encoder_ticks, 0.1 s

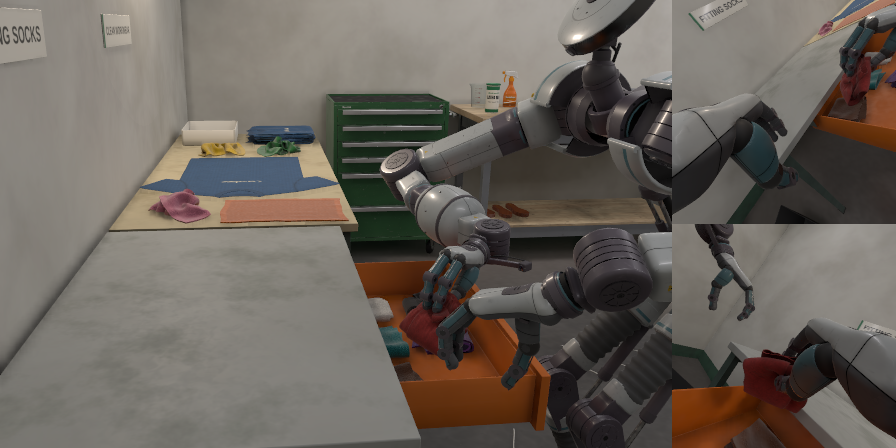R joints 94 25 -104 127 -29 -66 91, 549 216 864, 55 46 -69, 52 46 72, 10, tips 23 44 152, 30 75 154, 6 74 154. L joints 145 103 -123 115 107 -40 -35, 568 507 902, 17 -12 -98, -80 57 -20, 64, tips 21 -16 153, 30 -100 155, 6 -100 155. Torso joints 395. Base. Camera 906 1321 1394, -13 -94 -30, -99 13 1
3116,2337,862,3498,1719,1302,3087,10,23,44,152,30,75,154,6,74,154,3694,3221,652,3353,3265,1589,1653,64,21,-16,153,30,-100,155,6,-100,155,395,0,0,2048

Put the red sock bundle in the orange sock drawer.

3140,2364,846,3503,1714,1398,3109,0,22,51,150,29,70,153,6,71,153,3693,3221,652,3353,3265,1589,1653,64,21,-16,153,30,-100,155,6,-100,155,395,0,0,2048
